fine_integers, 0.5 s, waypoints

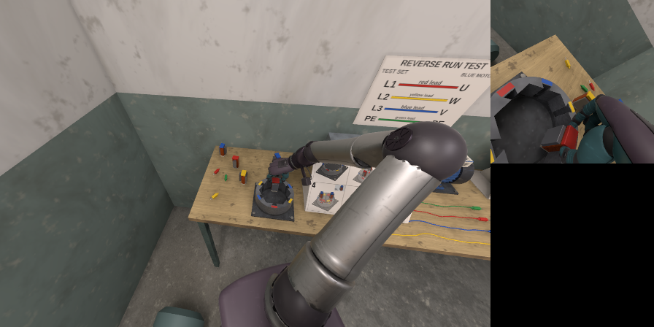R 489 -135 92, 18 -7 -98, 37 93 0, 15, tips 15 26 124, 16 68 125, 6 45 63, -10 43 56, -22 42 51. Camera 20 131 734, 67 -18 -72, -26 -97 0
48856,-13518,9242,5588,28954,-573,1504,1451,2627,12433,1591,6759,12527,625,4503,6272,-986,4255,5580,-2179,4164,5103

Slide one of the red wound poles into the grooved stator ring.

48872,-13541,8288,5563,28967,-583,0,1751,4423,11934,1738,5117,12035,627,4482,6312,-1004,4282,5562,-2117,4077,5173
